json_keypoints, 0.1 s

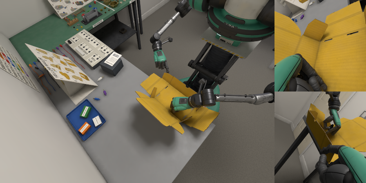R 326 -211 798, 22 34 -91, 50 77 41, 0, tips 32 78 95, 29 110 121, 5 41 64, -10 38 58, -22 37 55. L 493 33 815, 2 0 -100, -52 85 -2, 0, tips 21 -44 80, 18 -44 123, 6 -43 74, -10 -40 66, -22 -39 60. Base. Camera 801 145 1559, -26 -42 -87, -72 69 -12
{"right": {"points": [299.7, -252.1, 907.9, 321.2, -219.1, 794.2, 331.2, -203.7, 802.3], "thumb": [32.4, 77.8, 94.7], "index": [28.7, 110.3, 121.0], "middle": [5.3, 40.5, 64.3], "ring": [-10.1, 38.0, 58.4], "little": [-21.9, 37.3, 54.8]}, "left": {"points": [490.1, 33.8, 935.4, 487.8, 41.8, 815.3, 498.3, 24.7, 815.6], "thumb": [21.4, -44.5, 80.3], "index": [17.8, -44.2, 123.2], "middle": [6.0, -43.5, 74.2], "ring": [-10.1, -39.9, 65.8], "little": [-22.4, -38.8, 59.8]}, "base": [0.0, 0.0, 0.000]}

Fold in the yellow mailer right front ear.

{"right": {"points": [343.7, -247.1, 921.2, 361.3, -216.9, 806.0, 370.6, -200.7, 813.4], "thumb": [32.3, 77.7, 94.8], "index": [28.6, 110.4, 120.9], "middle": [5.2, 39.9, 64.9], "ring": [-10.2, 38.1, 58.3], "little": [-21.6, 36.9, 55.2]}, "left": {"points": [489.4, 35.8, 920.8, 485.4, 45.4, 800.8, 495.9, 28.3, 800.8], "thumb": [21.4, -44.6, 80.3], "index": [16.5, -51.0, 125.7], "middle": [6.2, -43.6, 74.2], "ring": [-10.2, -39.9, 65.7], "little": [-21.7, -38.6, 60.1]}, "base": [-0.2, 0.1, 0.000]}
